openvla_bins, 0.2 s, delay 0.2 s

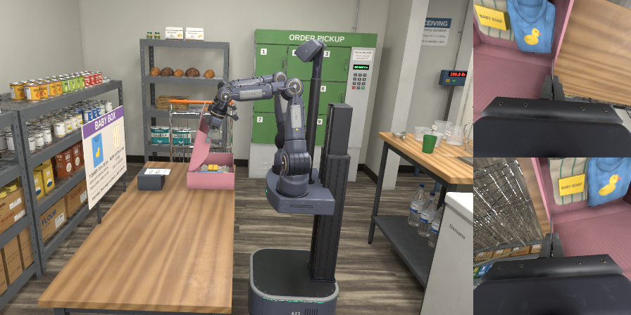R -144 -172 1950, -37 88 28, -8 27 -96, 2. L -135 -81 1662, -37 89 26, 14 33 -93, 2. Base. Camera 666, 4 -95 -30

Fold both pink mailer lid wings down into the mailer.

134 134 130 127 124 141 0 133 134 130 128 124 142 1 128 128 128
